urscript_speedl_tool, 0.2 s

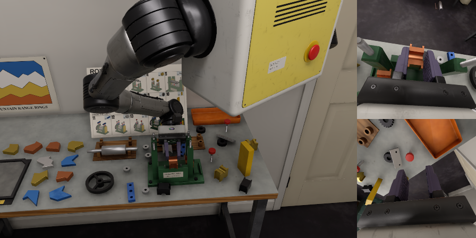R 199 642 1122, 0 100 0, 43 0 90, 35. L -24 707 795, 6 47 -88, -100 -1 -7, 29. Base. Camera 830, 0 57 82, 100 1 0

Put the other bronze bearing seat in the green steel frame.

speedl(in_tool([0.000, 0.000, 0.000, 0.00, 0.00, 0.00]), a=5) # right
rq_move(161) # right
speedl(in_tool([0.130, 0.004, -0.070, 0.00, 0.00, 0.00]), a=5) # left
rq_move(254) # left
set_base([0.000, 0.000, 0.00])
